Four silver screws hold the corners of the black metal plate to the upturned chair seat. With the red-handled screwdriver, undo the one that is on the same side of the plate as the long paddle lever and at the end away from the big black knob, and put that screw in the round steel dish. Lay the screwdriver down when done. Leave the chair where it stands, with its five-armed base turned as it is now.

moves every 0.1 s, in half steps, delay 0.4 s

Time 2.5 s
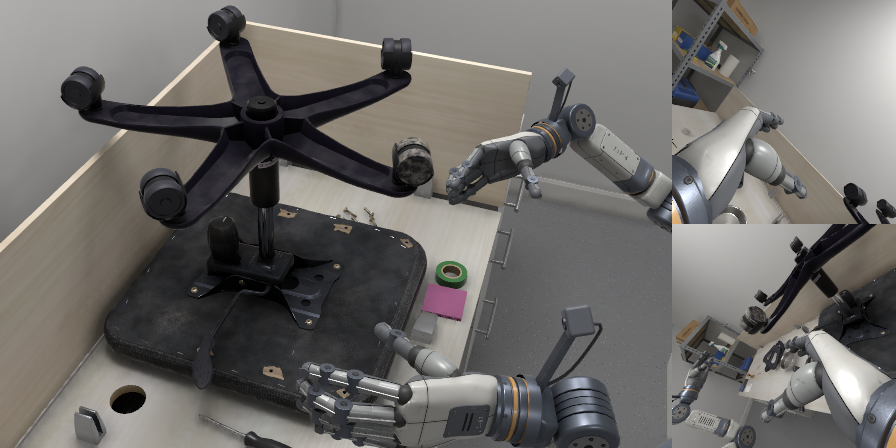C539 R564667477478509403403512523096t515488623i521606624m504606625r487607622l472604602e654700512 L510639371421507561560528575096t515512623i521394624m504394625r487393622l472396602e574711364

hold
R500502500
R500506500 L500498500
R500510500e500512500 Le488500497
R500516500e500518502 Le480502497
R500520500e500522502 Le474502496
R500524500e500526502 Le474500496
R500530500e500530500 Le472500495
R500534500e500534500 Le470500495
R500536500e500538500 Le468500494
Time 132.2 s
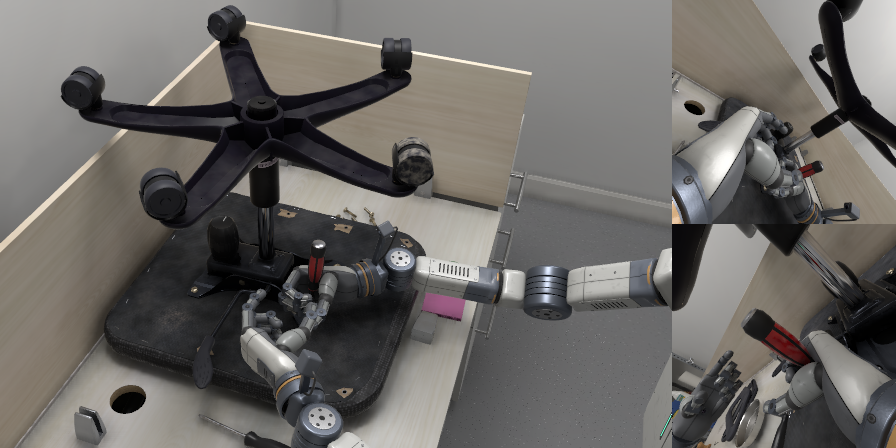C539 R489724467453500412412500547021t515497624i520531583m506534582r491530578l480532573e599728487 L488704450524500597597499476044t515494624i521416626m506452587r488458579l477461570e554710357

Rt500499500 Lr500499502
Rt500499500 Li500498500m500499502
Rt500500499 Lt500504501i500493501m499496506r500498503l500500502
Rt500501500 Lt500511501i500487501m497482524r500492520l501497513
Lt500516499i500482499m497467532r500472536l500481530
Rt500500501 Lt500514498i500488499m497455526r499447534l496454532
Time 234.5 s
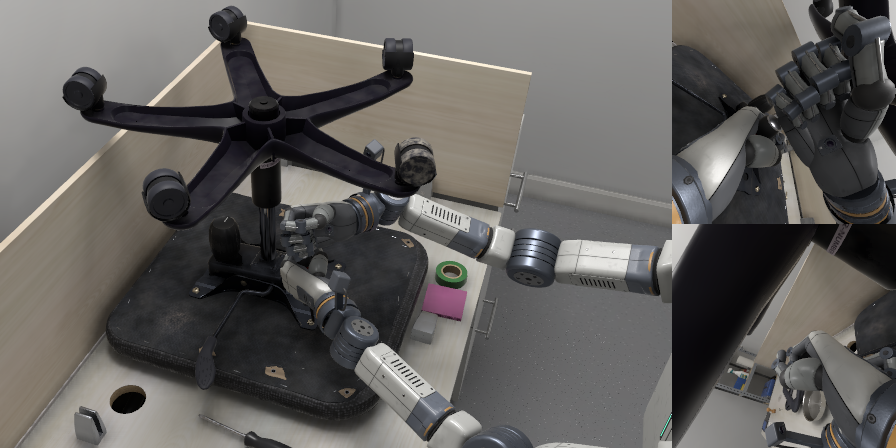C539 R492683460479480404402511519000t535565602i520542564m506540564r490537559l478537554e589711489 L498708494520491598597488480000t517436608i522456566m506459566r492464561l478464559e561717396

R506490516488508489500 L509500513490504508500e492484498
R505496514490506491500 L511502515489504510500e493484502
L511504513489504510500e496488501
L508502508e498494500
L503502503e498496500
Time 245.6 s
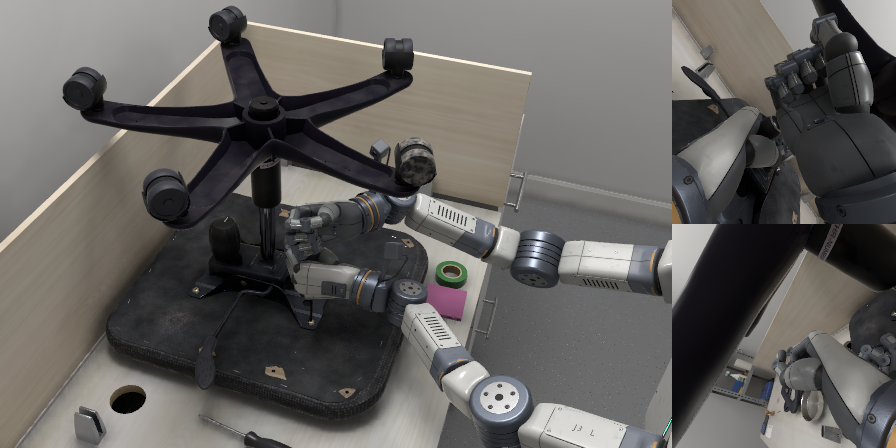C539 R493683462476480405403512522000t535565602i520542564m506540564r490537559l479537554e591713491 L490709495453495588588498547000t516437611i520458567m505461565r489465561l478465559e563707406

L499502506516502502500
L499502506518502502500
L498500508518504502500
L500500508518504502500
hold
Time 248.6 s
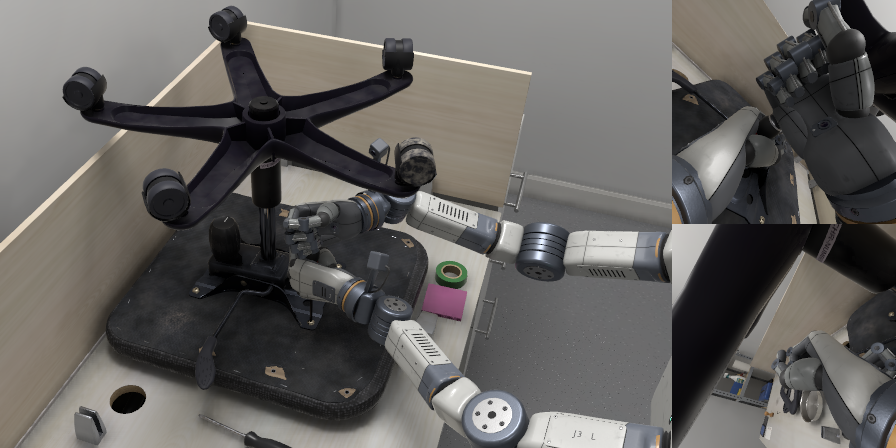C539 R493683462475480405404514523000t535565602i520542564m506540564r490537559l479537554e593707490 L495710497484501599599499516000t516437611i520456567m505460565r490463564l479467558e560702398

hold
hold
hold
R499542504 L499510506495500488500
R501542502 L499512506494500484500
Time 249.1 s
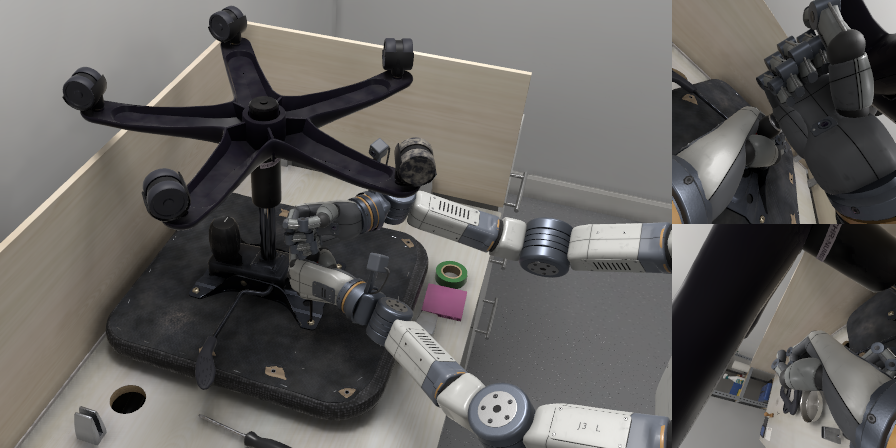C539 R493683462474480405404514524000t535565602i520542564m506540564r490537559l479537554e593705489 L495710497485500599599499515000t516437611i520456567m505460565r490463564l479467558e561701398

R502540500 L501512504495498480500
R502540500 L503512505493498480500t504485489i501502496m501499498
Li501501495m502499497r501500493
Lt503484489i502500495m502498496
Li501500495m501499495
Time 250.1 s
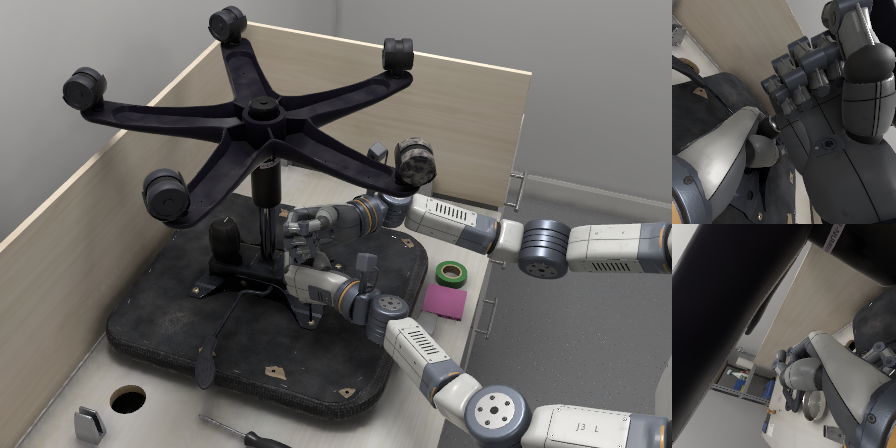C539 R493683460478479405403511520000t535565602i520542564m506540564r490537559l479537554e592704488 L493710495483499599598486516000t517437611i522456566m506460566r491462564l480465561e560699397

L504512517485478501500
L503512515488480497500t503485489i499503496m500500498
L505510512t504485490i499503497m501499498r500500493
Lm501498497
Lt504485490m501498496
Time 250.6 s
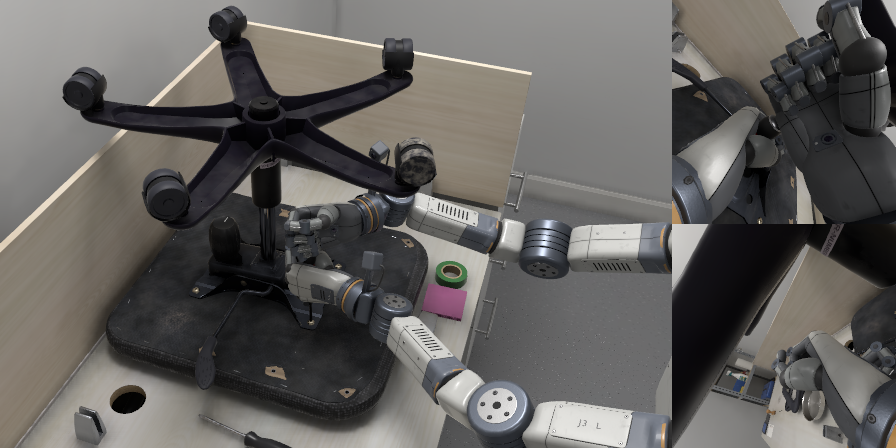C539 R493683461476480405403512522000t535565602i520542564m506540564r490537559l479537554e593704488 L493710496478500598597491522000t516437610i521456566m505460565r490463564l479466560e561699398

R500540498 Li500502496m501499495l501501496
R504540501l499500500 L504510507497488487500m500499494
R508540502 L506510508497484485500
R512540503 L508508508499482485500
R511540505 L510508509499482485500t501484489m500499499r500499494
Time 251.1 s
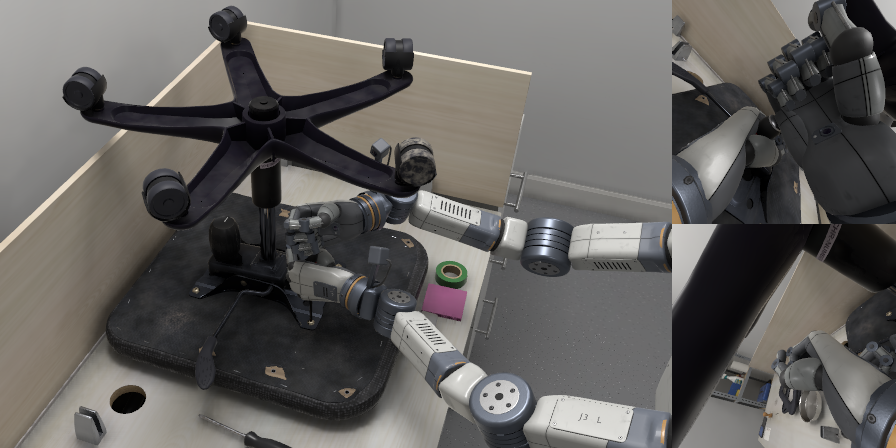C539 R493683462473481405404514524000t535565602i520542564m506540564r490537559l479537554e594705490 L493711496475502597597494525000t517438611i521457566m506460565r490463564l479466559e562699401

R507540506 L510510511t500483488i499501495m500498498r500500493
Lt499483488i499500495
R501540504 Lt499483488m499498497
Lm500498496
Lt499483488
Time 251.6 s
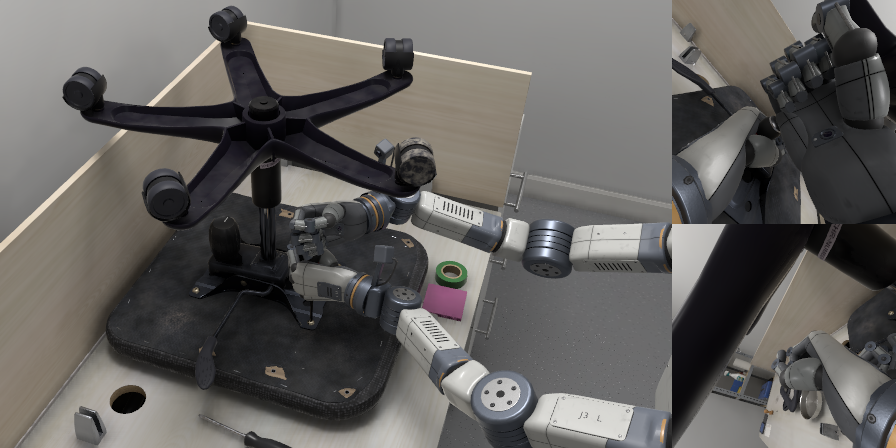C539 R495683462476481405403512522000t535565602i520542564m506540564r490537559l478537554e595706490 L493710496469501595595494532000t516438611i521457566m505461566r490464563l480466560e563699402

Rl501501501 Li501500495m501499495
Lm502499494
Lt500483488
Lt500483488i501500495
Rl500499500 Lt501483488
Lm502499493
hold
Rl499500499
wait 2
L498508508501472480500
L490510506503454480500
L491510504503454480500
L497510503504468476500
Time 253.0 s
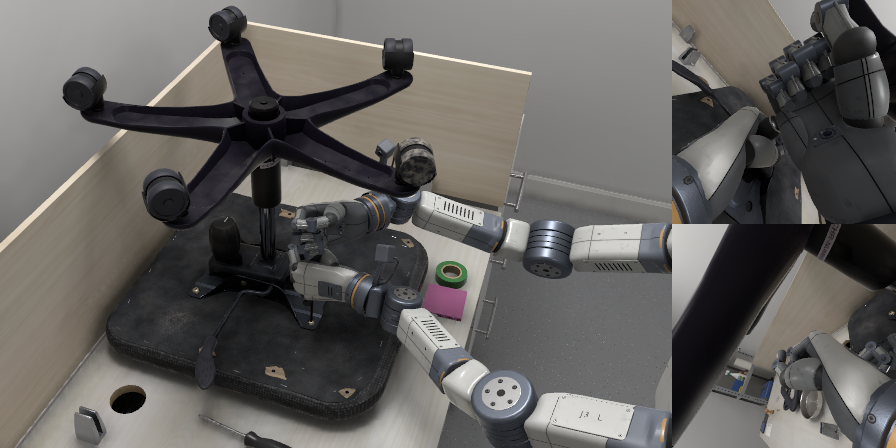C539 R496683462476480405403512522000t535565602i520542564m506540564r490537559l478538554e595706490 L493711496469501595595495531000t517438611i521457566m506461565r490464563l480466560e563699402

Rl501499500 Lt503483488i499500496m499498499r500498497
Li498500495m498497499
hold
R500540502 L506510510505486479500i498499494m498497498r500498495
R503542505 L508512510m499498497r500499495
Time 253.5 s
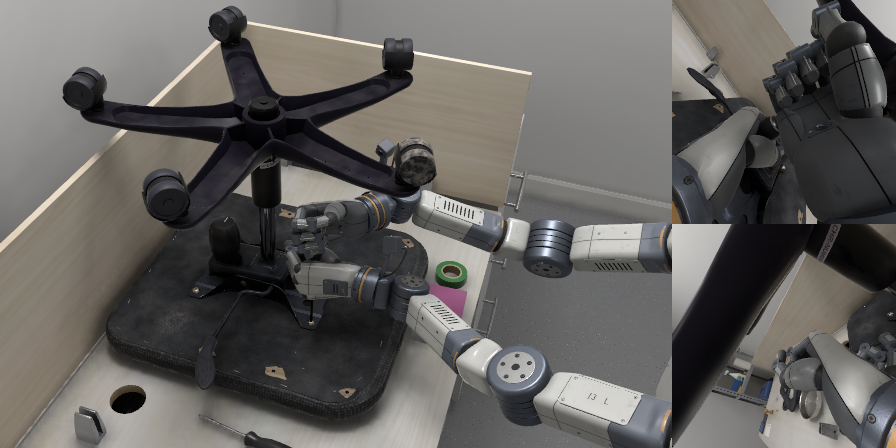C539 R496683462476481405403512522000t535565602i520542564m506540564r490537559l478538554e595706490 L490710495451501587587496549000t516438611i521458566m506461565r490465562l480467559e569697412

R506542508l500501500 L512512511505486479500t503484489m501498497r499499494
R508544510 L512514511
R505544512 L512514511508484477500
hold
Rl500500501
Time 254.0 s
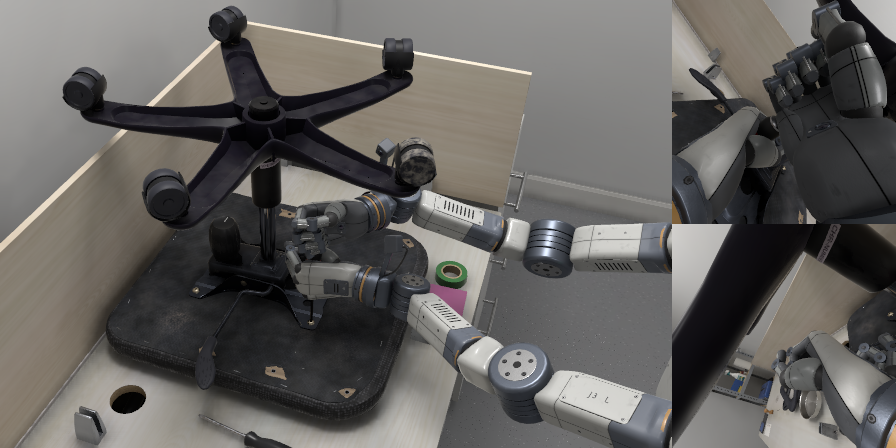C539 R496683462476481405403512522000t535565602i520542564m506540564r490537559l479537554e595706491 L490710495450501587587496550000t516438611i520458566m504460566r491465562l479466560e569697412

R499544506
hold
L506514508508488475500
L505514505504492483500
L501510504502498490500
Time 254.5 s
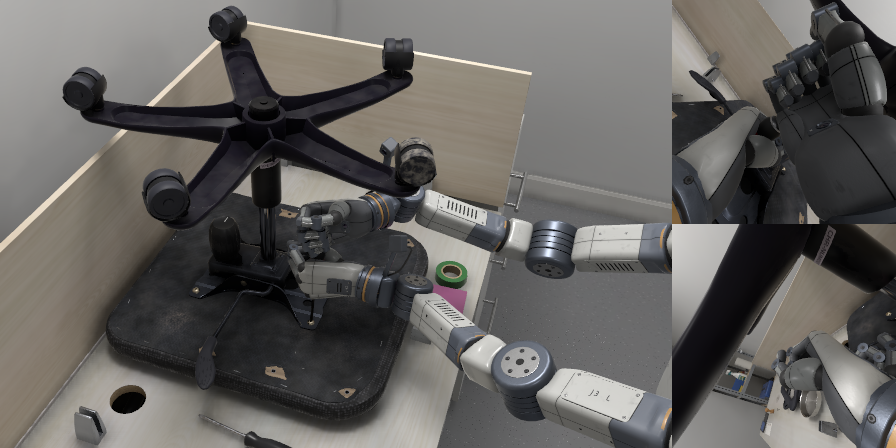C539 R497683463476480405403512522000t535565602i520542564m506540564r490538559l479538554e597707491 L491710496449500586586499551000t516438611i520458567m505460566r490465561l479466560e570697413

Rl499500500 L499508504499506496500
L499508504497514497500
L501508504498524493500t504484489i502501495m501499497r500497498
L505508505498530491500t505485489i502500494m501499496r501497497e467496459
Rl500499500 L507508506498534491500t505485490m502499495
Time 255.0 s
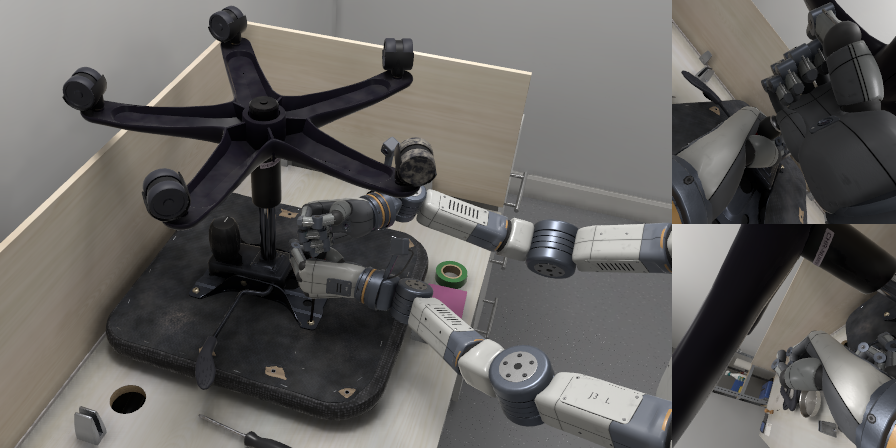C539 R498683464476481405403512522000t535565602i520542564m506540564r490538559l478538555e597708492 L492710497455500590589505545000t516438611i520458566m505460565r490465561l479467559e568698410

L509508506498536491500i502500495m502499494r501499495l501500496
L509506504498538493500t503485490r500500493
Rl500500499 L507506504498532493500t502485489i500501495m500500493r499500493
L501506502498518491500
hold
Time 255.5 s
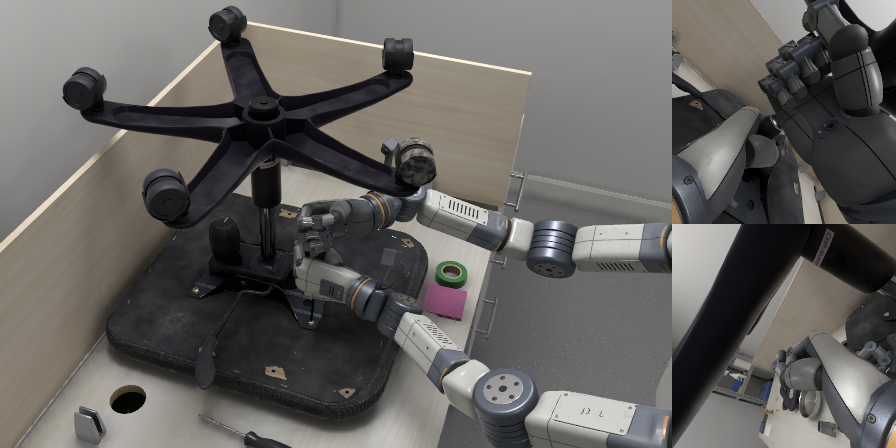C539 R498683464476481405403512522000t535565602i520542564m506540564r490538559l478537555e597707492 L496711498478502597597505522000t518438611i521456566m506459565r491464563l479468558e562698402

L496506499
hold
Lt505488492i498504498m499502499r500499495l499496502
Lt505485488i497505498m499503498r500499494
Lt504484488m498504497r499500493l499496502
Rl500500501 Lt503484488i497504499m499503496l500496501
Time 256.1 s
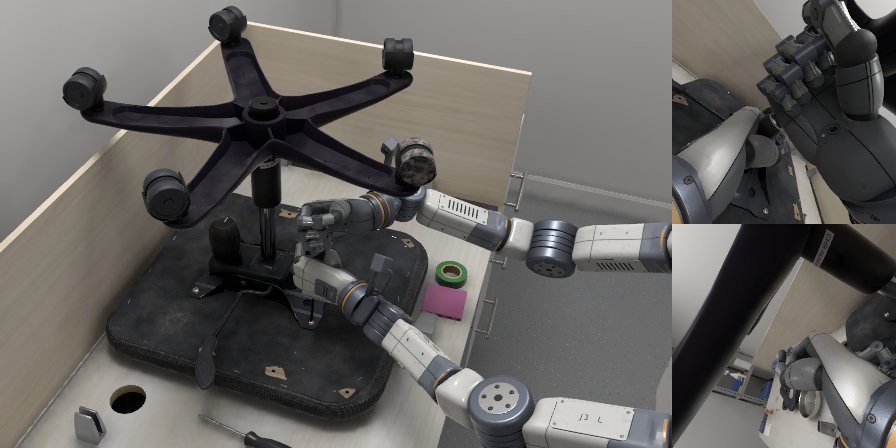C539 R498683464476481405403512522000t535565602i520542564m506540564r490537559l478537554e597707492 L498711499492503600600505507000t517437610i522455566m506458565r490464563l480468556e560698398

Lt503484488i498504498m499502495r499499493
Li499504497m501500493r500498496l500497498
Rl500501500 Li501503497m502500493r501497499l501498497
hold
hold
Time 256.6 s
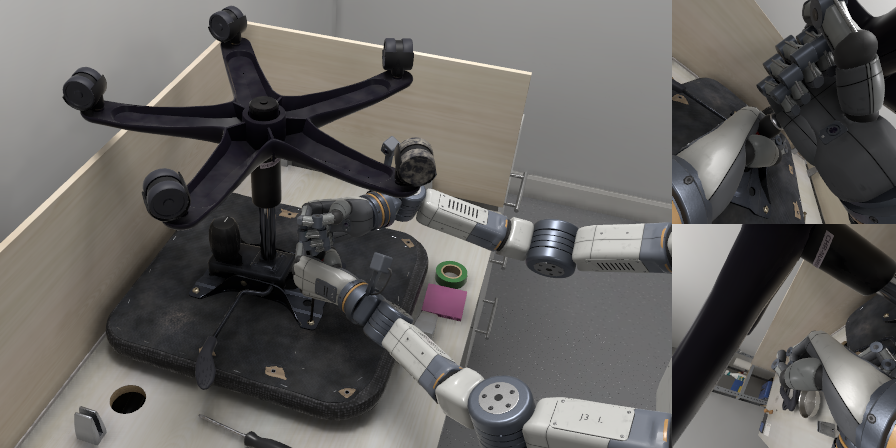C539 R498683464476481405403511522000t535565602i520542564m506540564r490538559l478537554e597707492 L498711499493504600600504507000t517437610i520457567m504461566r490466559l479464558e560698398

hold
L492502498503492495500
Rl500499500 L488502497504480491500
L490504500504474484500t502484488i500502496m500499498r499496501l499499497
L494506501501474480500i500501495m500497497r499495502l499499496
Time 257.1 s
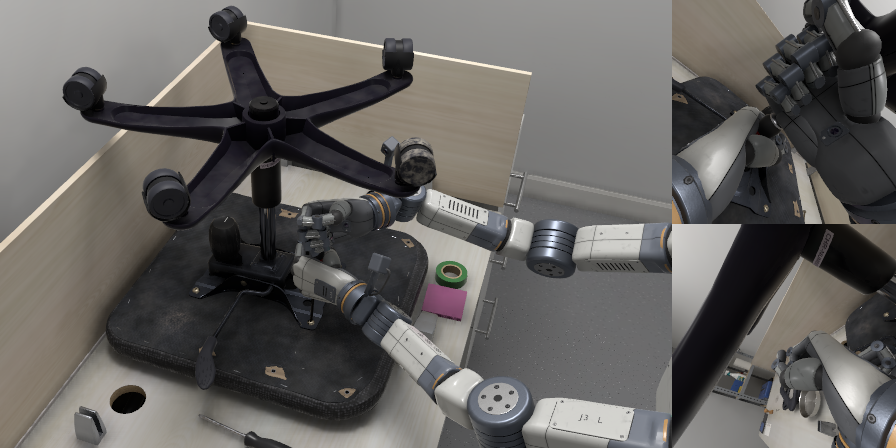C539 R498683464476481405403512522000t535565602i520542564m506540564r490538559l478538554e597707492 L498711499494504600600503506000t517437610i521457566m506461566r491466558l479464557e560698398

L497508503502474476500l498500495
L501510504503474472500t501484488i500500495m500498497r499495503
L508510508500480475500m500498496l500500496
Lm500499495r500495503l500500495
hold
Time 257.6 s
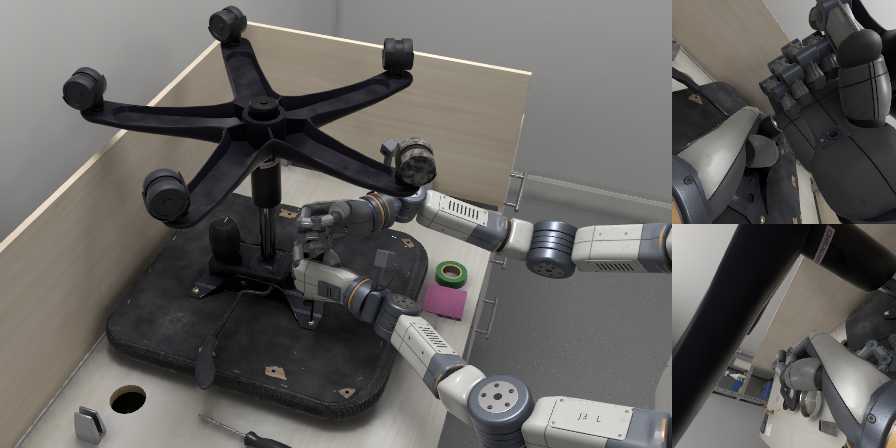C539 R497683463475480405403513523000t535565602i520542564m506540564r490537559l478537554e597708492 L495711497478501598598498522000t517437610i521457566m505461566r490466559l478464558e561698399

hold
L512506511505486489500
L510504511508484494500
L506504510510480492500
L502504509514476487500t504484488i500501495m501498497r500497499
